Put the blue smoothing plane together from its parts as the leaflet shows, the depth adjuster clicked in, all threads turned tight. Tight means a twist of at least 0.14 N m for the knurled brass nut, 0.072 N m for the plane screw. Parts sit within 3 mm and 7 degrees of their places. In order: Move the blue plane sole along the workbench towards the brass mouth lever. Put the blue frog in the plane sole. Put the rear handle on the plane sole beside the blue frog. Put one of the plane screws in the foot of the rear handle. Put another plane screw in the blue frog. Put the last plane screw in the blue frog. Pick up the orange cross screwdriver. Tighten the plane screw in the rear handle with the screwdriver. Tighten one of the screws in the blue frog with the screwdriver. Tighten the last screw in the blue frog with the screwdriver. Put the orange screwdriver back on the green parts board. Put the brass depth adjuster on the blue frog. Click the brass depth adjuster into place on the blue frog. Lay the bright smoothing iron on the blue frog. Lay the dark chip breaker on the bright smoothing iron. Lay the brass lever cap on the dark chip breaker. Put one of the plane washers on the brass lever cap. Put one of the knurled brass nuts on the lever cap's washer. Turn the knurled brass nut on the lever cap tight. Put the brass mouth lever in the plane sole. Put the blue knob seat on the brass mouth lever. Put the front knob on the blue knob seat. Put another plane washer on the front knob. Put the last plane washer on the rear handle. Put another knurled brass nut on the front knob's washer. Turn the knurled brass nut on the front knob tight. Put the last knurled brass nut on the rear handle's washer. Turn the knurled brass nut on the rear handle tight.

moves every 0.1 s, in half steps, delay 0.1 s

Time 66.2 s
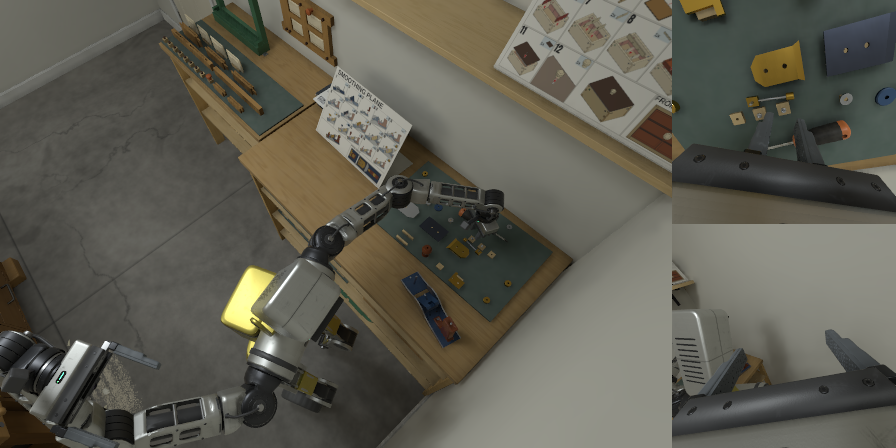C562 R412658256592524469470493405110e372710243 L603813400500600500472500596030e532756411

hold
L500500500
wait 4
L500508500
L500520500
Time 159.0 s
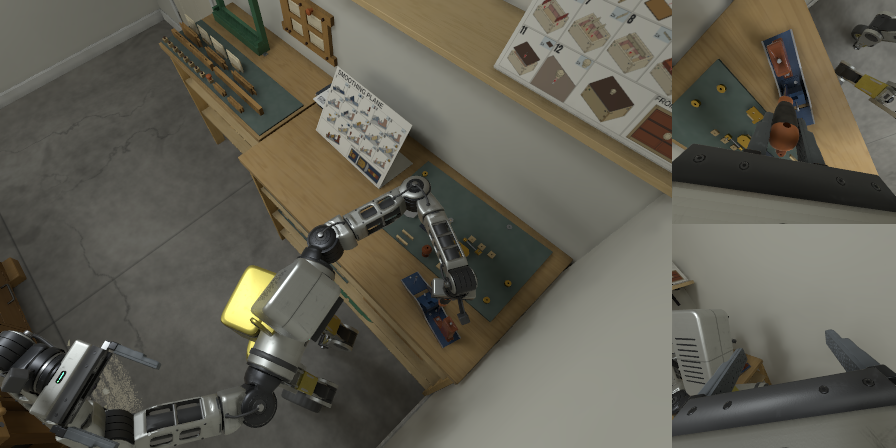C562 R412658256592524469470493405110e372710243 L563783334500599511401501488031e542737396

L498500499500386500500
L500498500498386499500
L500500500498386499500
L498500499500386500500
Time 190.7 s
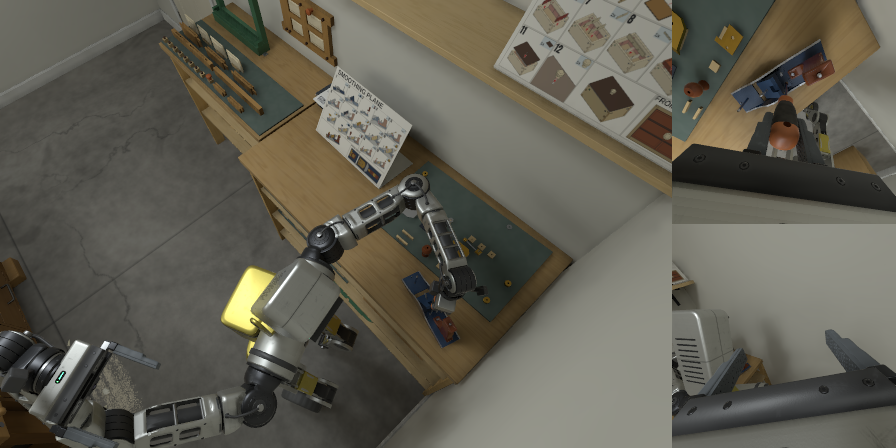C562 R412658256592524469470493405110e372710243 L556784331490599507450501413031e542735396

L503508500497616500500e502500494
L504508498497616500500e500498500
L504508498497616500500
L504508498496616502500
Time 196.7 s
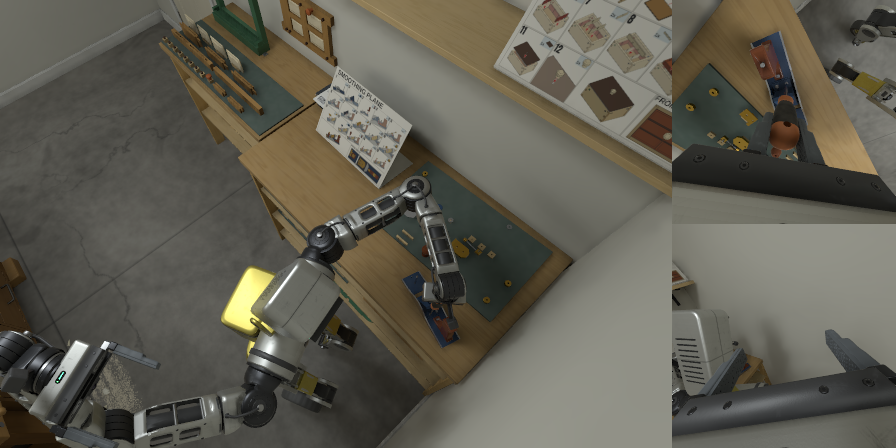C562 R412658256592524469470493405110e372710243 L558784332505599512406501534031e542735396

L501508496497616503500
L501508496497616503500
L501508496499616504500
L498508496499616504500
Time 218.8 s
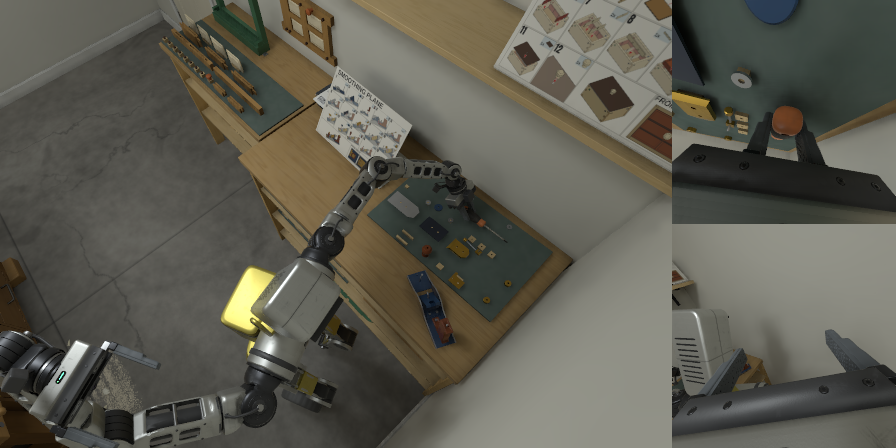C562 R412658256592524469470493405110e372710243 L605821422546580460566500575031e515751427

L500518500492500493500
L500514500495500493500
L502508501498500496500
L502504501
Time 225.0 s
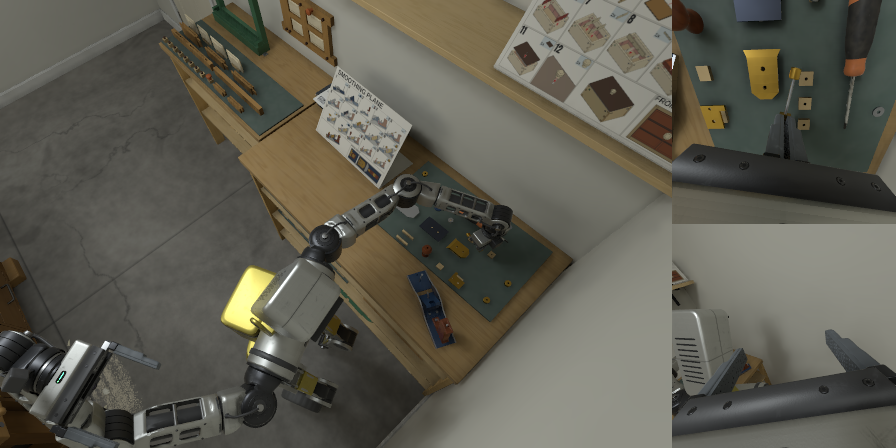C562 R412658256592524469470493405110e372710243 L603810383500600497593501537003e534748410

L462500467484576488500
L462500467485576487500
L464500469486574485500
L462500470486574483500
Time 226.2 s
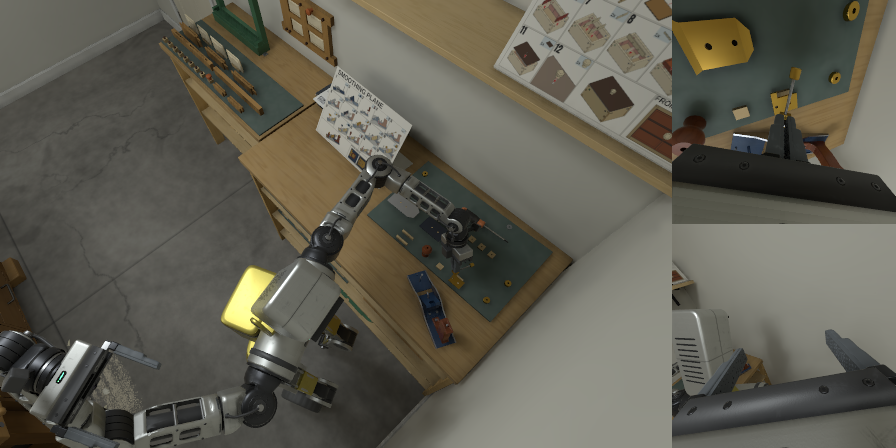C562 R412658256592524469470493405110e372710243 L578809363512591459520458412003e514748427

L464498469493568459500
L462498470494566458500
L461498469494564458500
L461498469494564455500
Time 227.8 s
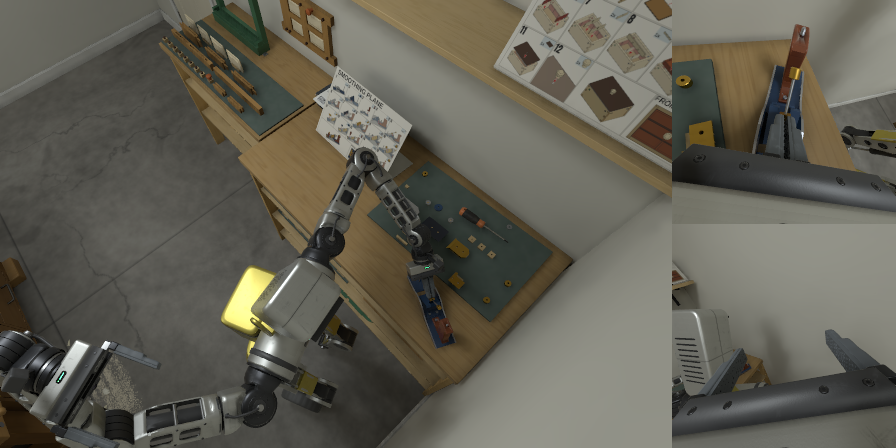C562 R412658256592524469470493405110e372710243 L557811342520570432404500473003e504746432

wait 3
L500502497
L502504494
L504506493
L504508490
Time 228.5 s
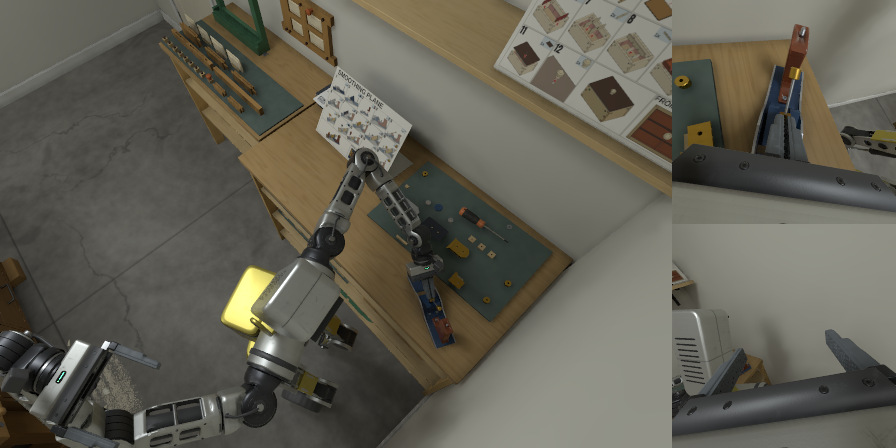C562 R412658256592524469470493405110e372710243 L558811341520570431404501473003e506746432

L502508491
L502506494
L501504496
hold
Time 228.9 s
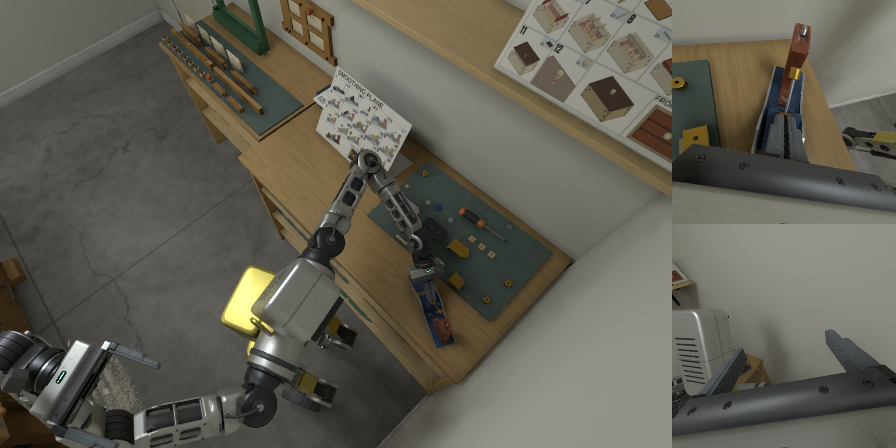C562 R412658256592524469470493405110e372710243 L558813340520570431404500473003e507747431

L501502498
L501500498500502500500
L500500500
hold
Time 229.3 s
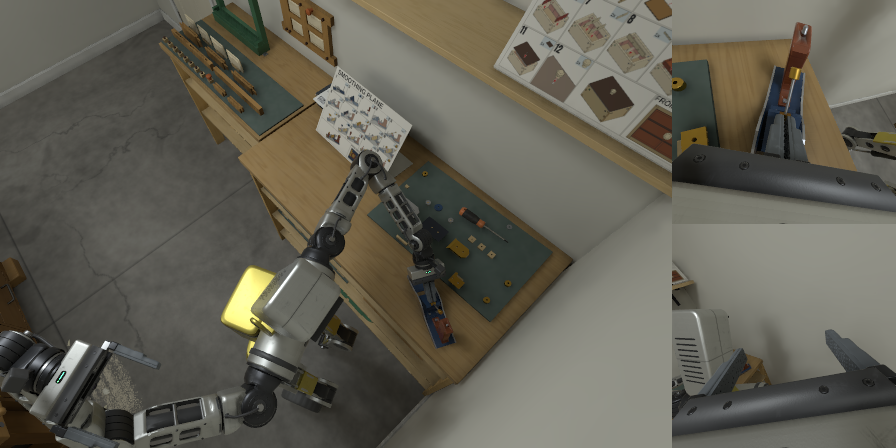C562 R412658256592524469470493405110e372710243 L558813339519570431404500473003e508747431

hold
L501502498
L500504497
L501506496
L501506496
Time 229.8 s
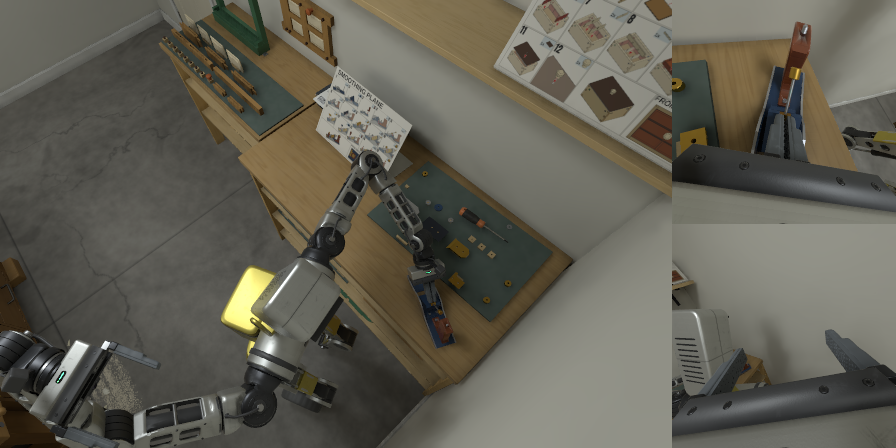C562 R412658256592524469470493405110e372710243 L558814339519570431404500474003e508748430

hold
hold
hold
L500500500
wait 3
L501500498500500500515
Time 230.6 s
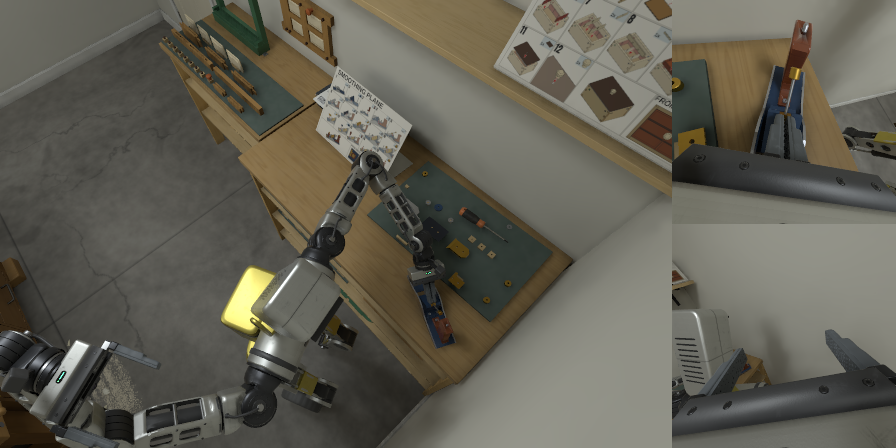C562 R412658256592524469470493405110e372710243 L559814339519570431404500473003e508748430

hold
L500500500
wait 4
L499496504
L498492509503500500500
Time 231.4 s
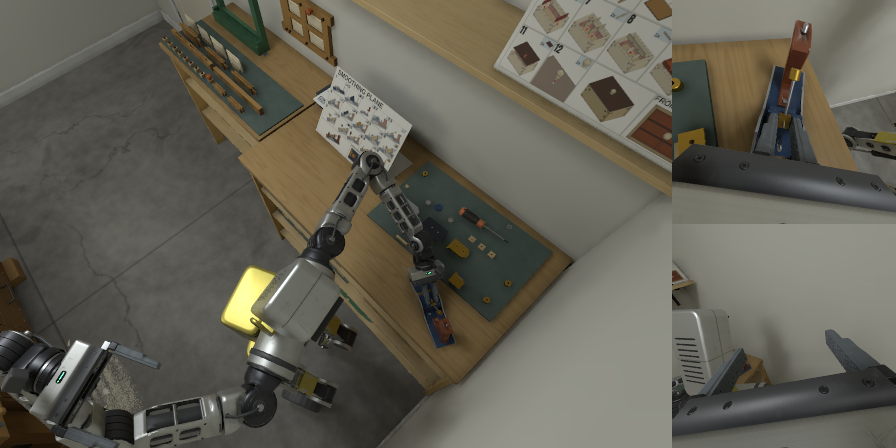C562 R412658256592524469470493405110e372710243 L559814339519570431404500473018e508748430

L498490509504500501500
L498492506510500504500
L497496503522500506500
L500498500532500509500
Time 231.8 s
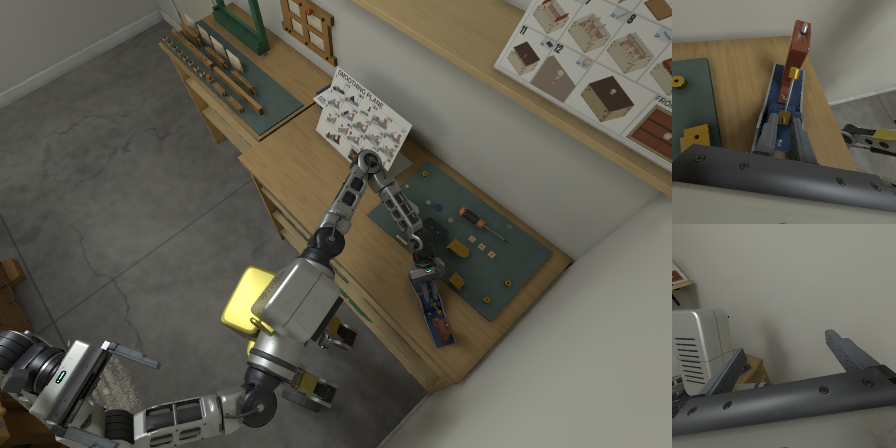C562 R412658256592524469470493405110e372710243 L558812340518575436404500474018e508747430

L501498498540500511500
L503496500543500511500
L503494500543500511500
L502496501536500510500
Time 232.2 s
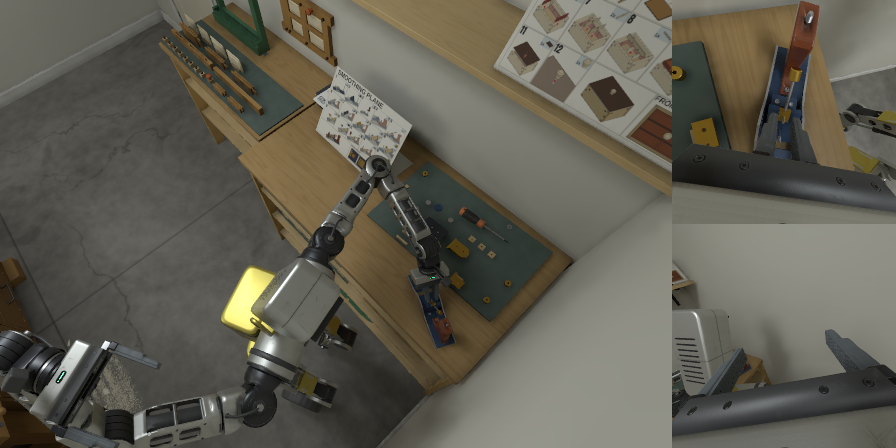C562 R412658256592524469470493405110e372710243 L558811340511591460404500474018e520751423

L499496502526500507500
L499498502516500503500
hold
hold
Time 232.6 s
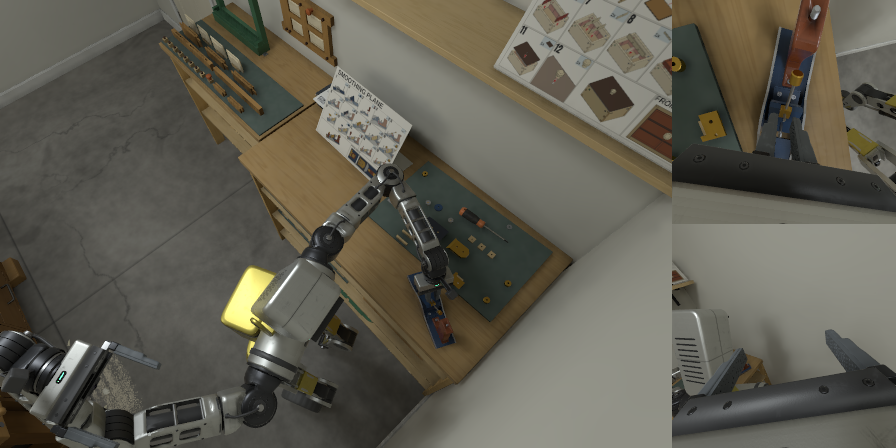C562 R412658256592524469470493405110e372710243 L558811340507597477404501474018e525752419

hold
hold
L500500500500500500482
hold
hold
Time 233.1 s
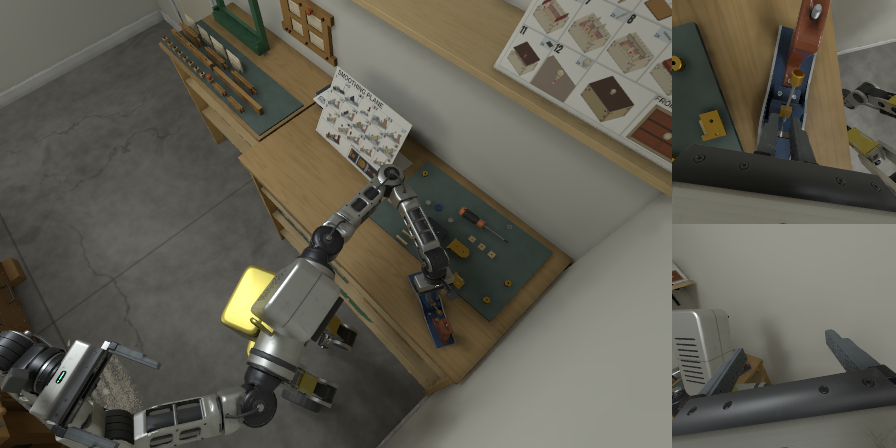C562 R412658256592524469470493405110e372710243 L558811341507597477404501474001e525752419

hold
hold
L498504499
L500508497
L500514497
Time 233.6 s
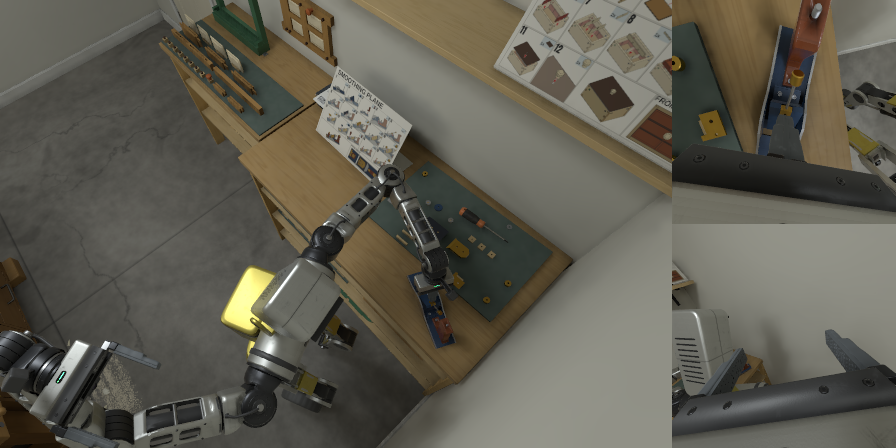C562 R412658256592524469470493405110e372710243 L558811340507597477404501474000e525752419

L500518497
L501520496
L501526496
L501528496500500503500
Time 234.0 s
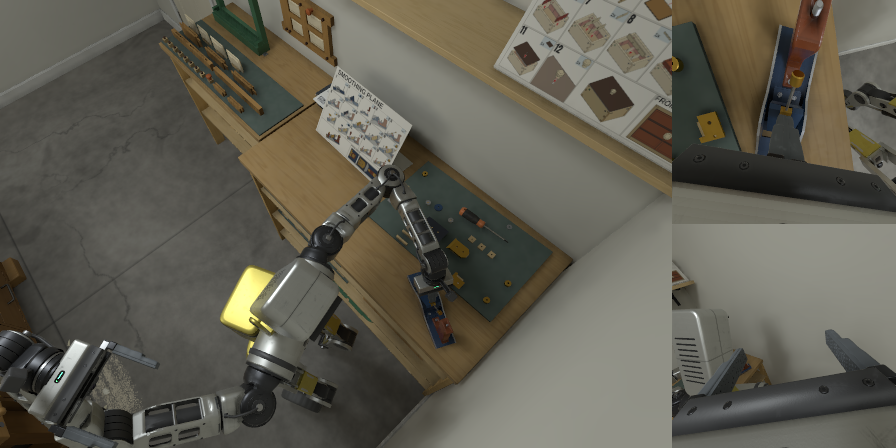C562 R411658256592524469470493405110e372710243 L558812340508597476404502474000e525752419

L501530496
hold
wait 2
L500518497500500503540
L500502497500500503540
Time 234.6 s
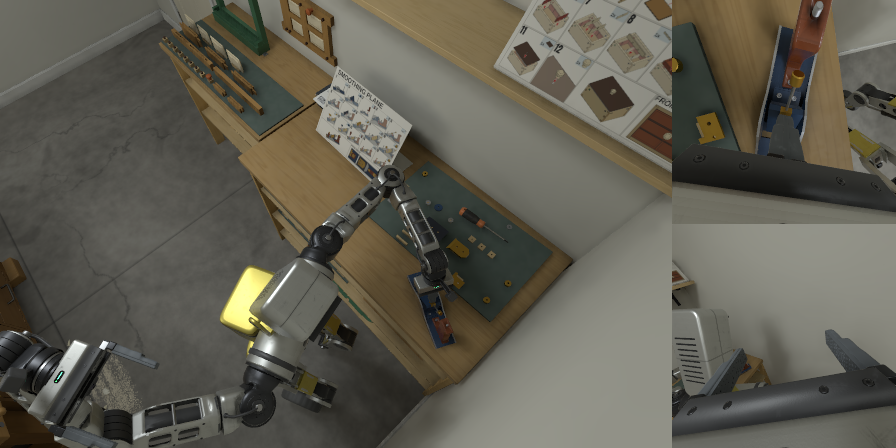C562 R411658256592524469470493405110e372710243 L558812340508597476404501474000e526752419

L500476500502500501540
L499438510502498501540
L494440537506494505535
L494460569511492509500
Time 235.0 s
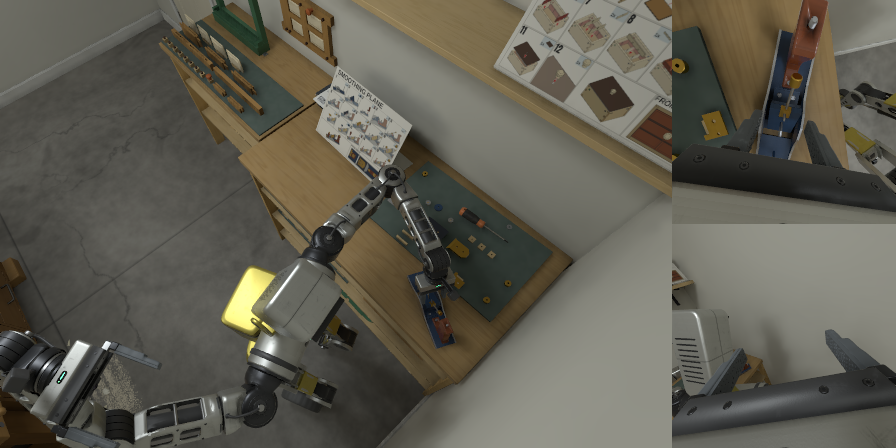C562 R412658256592524469470493405110e372710243 L558805341506597478404499472080e524750420

L490482603515488513500
L485494627521484516500
L484500637524482518500
L483500639525480517500
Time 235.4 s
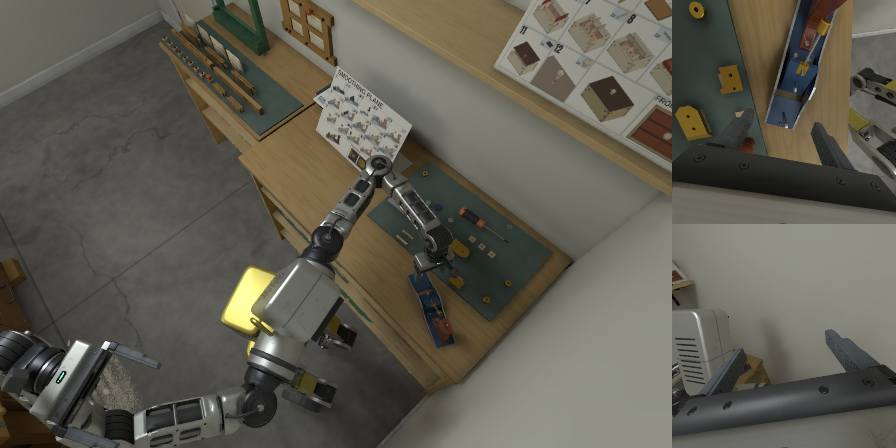C562 R412658256592524469470493405110e372710243 L555801365498600490408494462080e512746429

L483502639524480515500
L484500640525482514500
L484500640528482514500e456492517
L484500640528482514500e461494514
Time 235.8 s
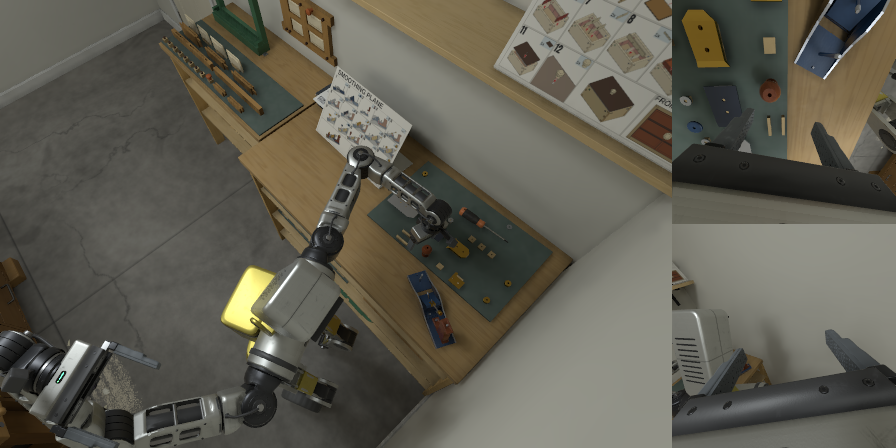C562 R412658256592524469470493405110e372710243 L552801395487599507415492448080e500743434

L484500640526482512500e464494511
L486500636528482511500e472494508
L487508619525486508500
L490520594522488506500
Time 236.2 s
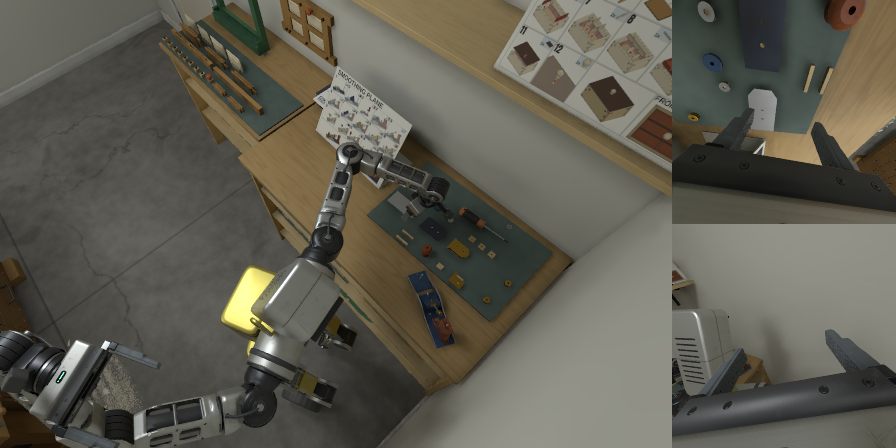C562 R412658256592524469470493405110e372710243 L548801424476594523423496436080e493742436

L494540559515494505500
L498556527507498501500
L501550508
L502534501
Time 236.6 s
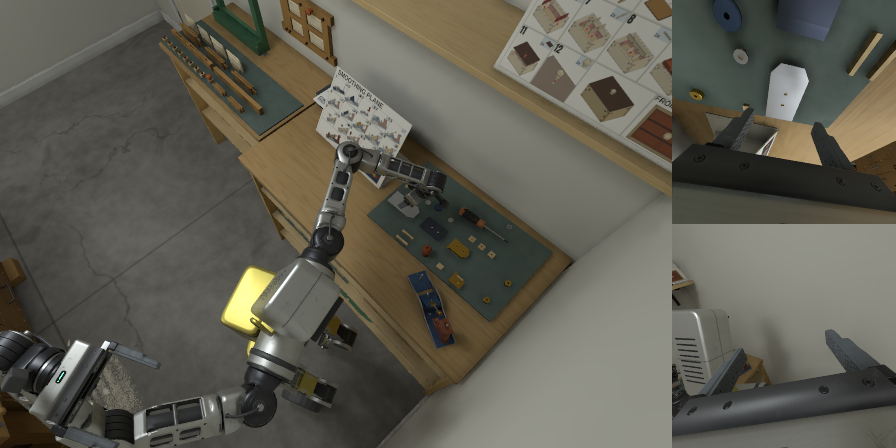C562 R412658256592524469470493405110e372710243 L547810435472591530426499433080e494742435

L501518498
hold
L500500500
hold
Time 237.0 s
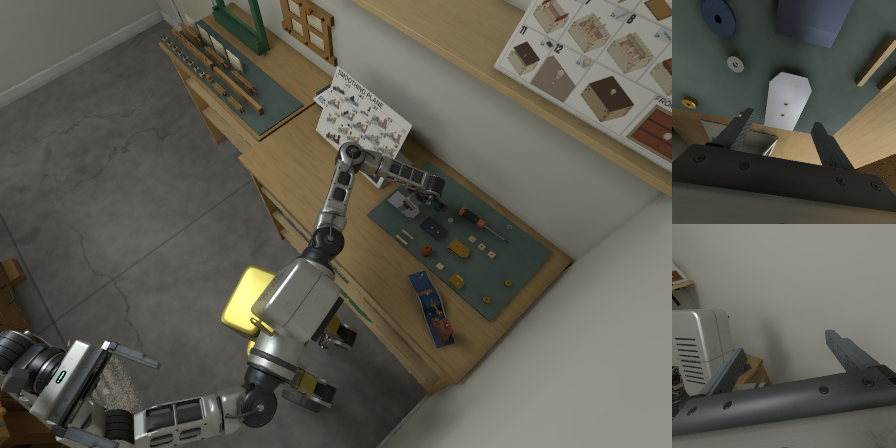C562 R412658256592524469470493405110e372710243 L547813435473591530426500433080e495742435

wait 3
L500508500
L500520500
L500534500
L500542500
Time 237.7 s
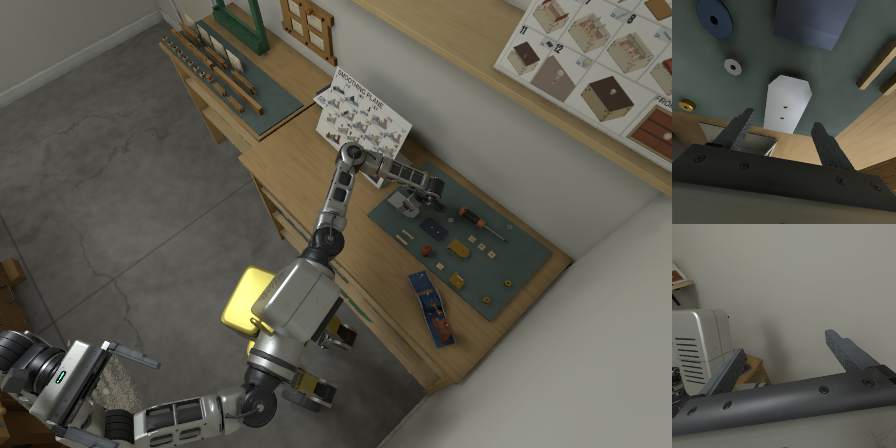C562 R412658256592524469470493405110e372710243 L547818435473591530426500433080e496742435

L500538500
L500526500
hold
L500504500
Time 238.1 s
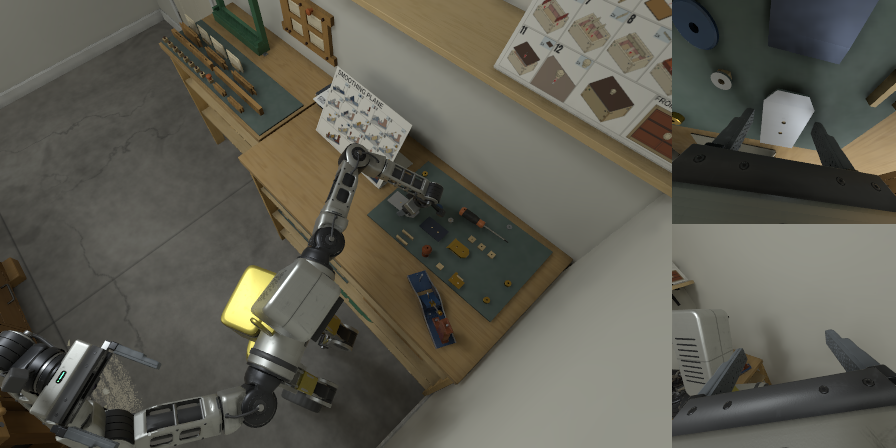C562 R412658256592524469470493405110e372710243 L547823435473591530426500433080e498743434

hold
L500500500
L500498500500498500471
hold
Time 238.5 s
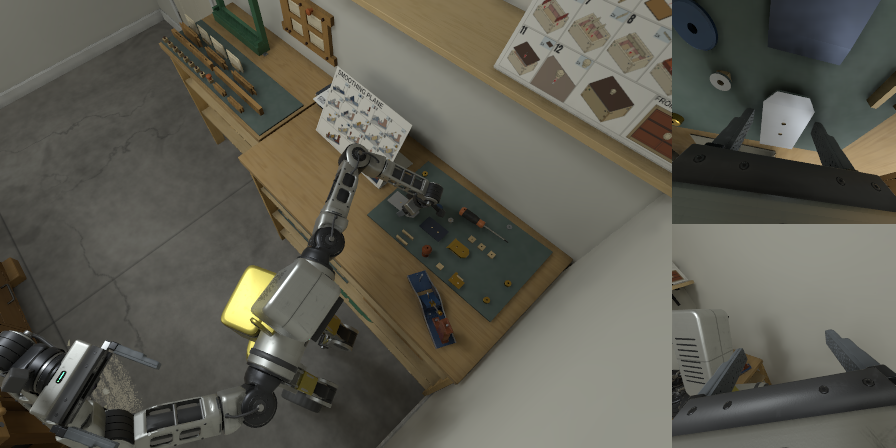C562 R412658256592524469470493405110e372710243 L547823435473591530426500432063e498743434

L500500500
hold
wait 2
L500484500
L500464500
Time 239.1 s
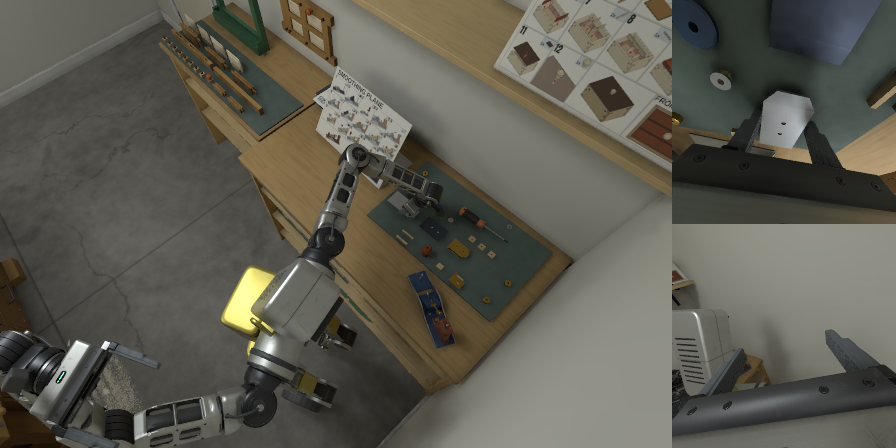C562 R412658256592524469470493405110e372710243 L547822435472591530427500432060e498743434

L500432500
L500404497e475498507
L502394489497502500500
L502402473493504499500
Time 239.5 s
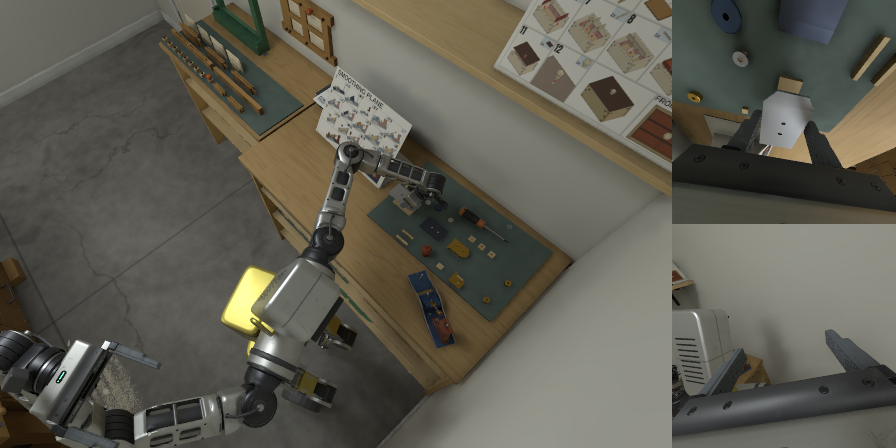C562 R412658256592524469470493405110e372710243 L547804434473592529426500433060e493742436

L506430441486508498500
L511460409478512494500
L514484383472516489500
L513498369468516488500
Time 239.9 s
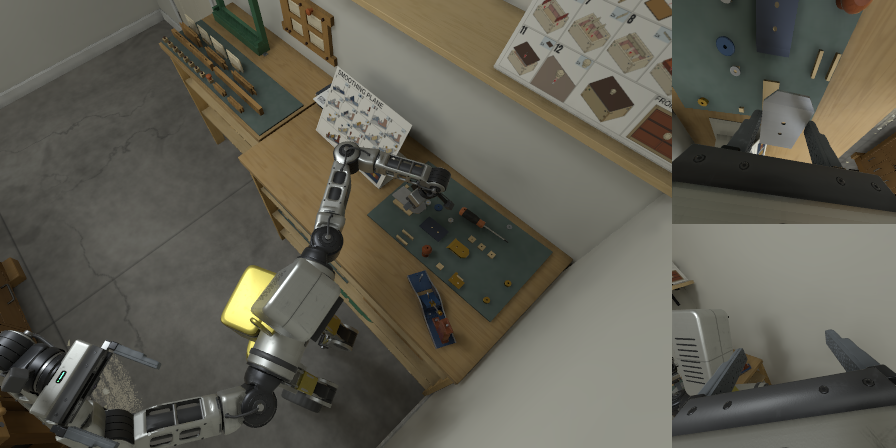C562 R412658256592524469470493405110e372710243 L549793416480597517420494440060e494742435

L513502363466518487500
L514502361466518484500
L514500361468518482500
L514500361468518482500
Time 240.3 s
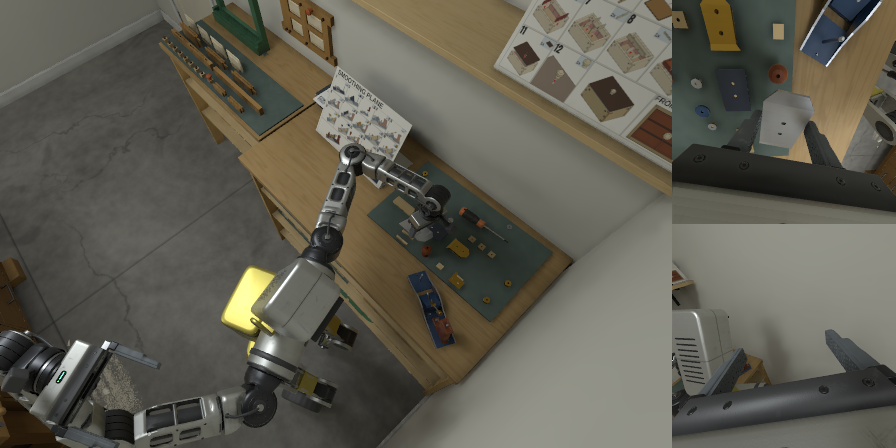C562 R412658256592524469470493405110e372710243 L552794387492600495412491453060e500743434

L516500363469520481500
L514500364470518479500
L514500371472516481500
L512504386475514481500
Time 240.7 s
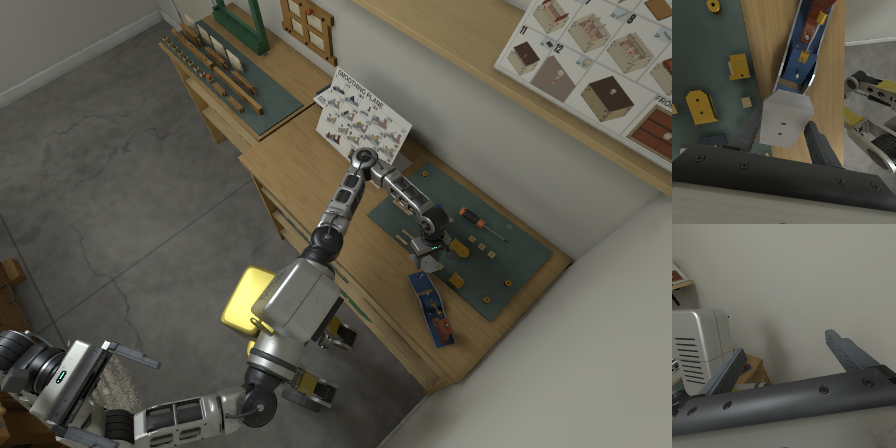C562 R412658256592524469470493405110e372710243 L555794358504597475406496467060e509745430

L510526418481510486500
L505548449488506492500
L504558474494504495500
L502558486
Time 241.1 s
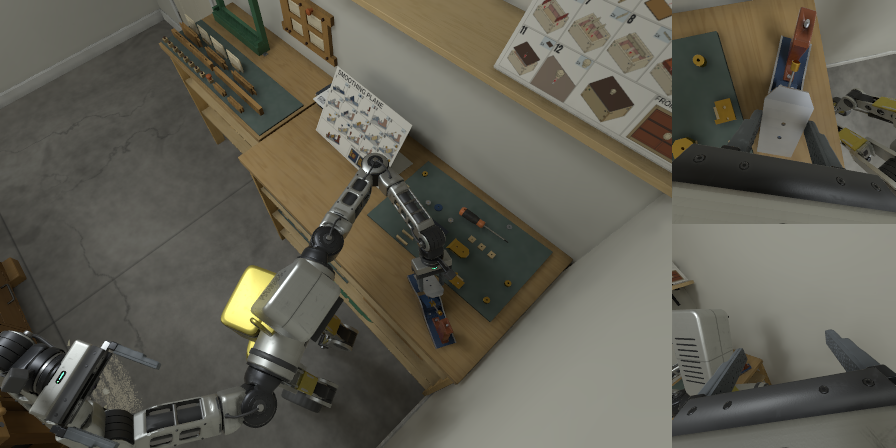C562 R412658256592524469470493405110e372710243 L557802346510593466404500473060e515748427

L502544489e514504493
L503526487e514502491
L504510490e511500494
hold
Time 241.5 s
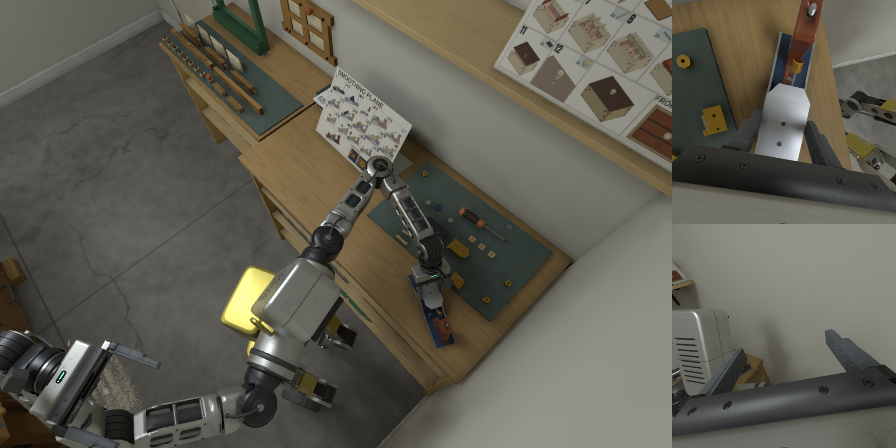C562 R412658256592524469470493405110e372710243 L557808344510593465404500473060e517749425

hold
hold
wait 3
L501490498
L500478500
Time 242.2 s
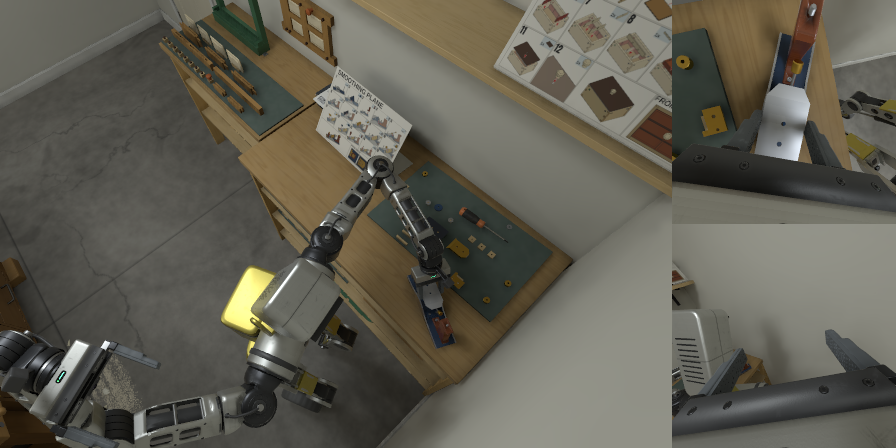C562 R412658256592524469470493405110e372710243 L557807343510593465404500473060e517748425

L499462510500498500500
L497454524500496500500
L494472556500492500500
L491498587500488500500
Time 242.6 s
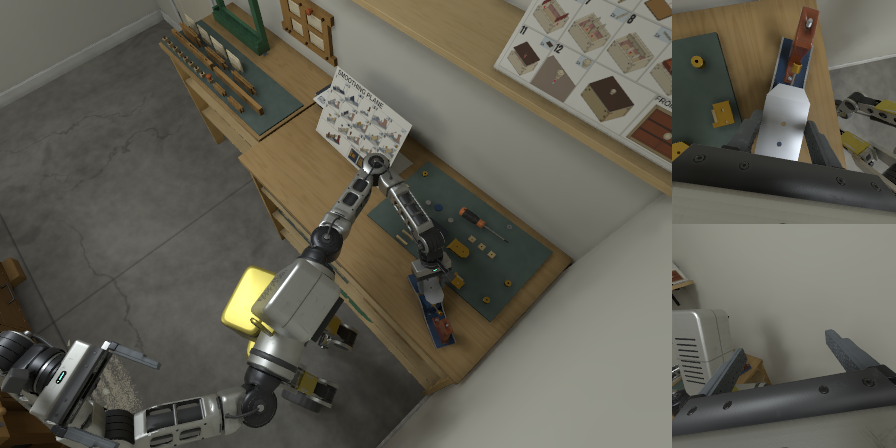C562 R412658255592524469470493405110e372710243 L557800350511593466405501470060e511746429

L488516611500484500500
L486522626502480501500
L485522633500480500500
L485522633500480500500
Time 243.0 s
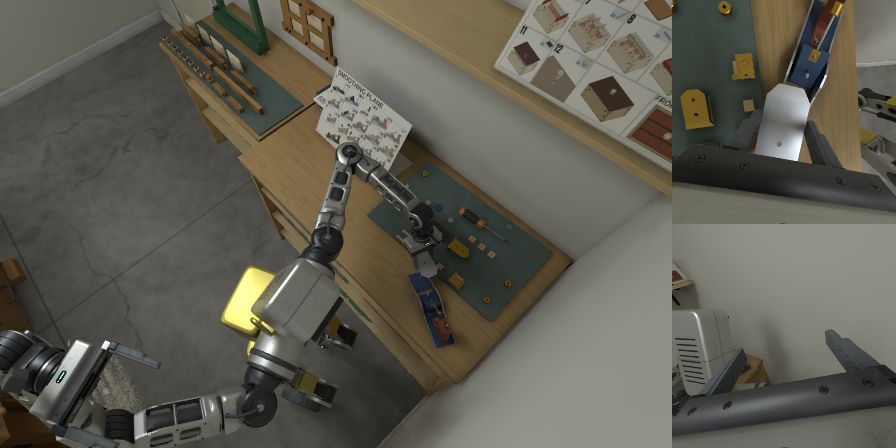C562 R412658256592524469470493405110e372710243 L554804376516593467410500457060e488741437

L485524633500480500500e415486506
L485524633500480500500e428494501
L485524633500480500500e438498499
L485522633500482500500e452504498
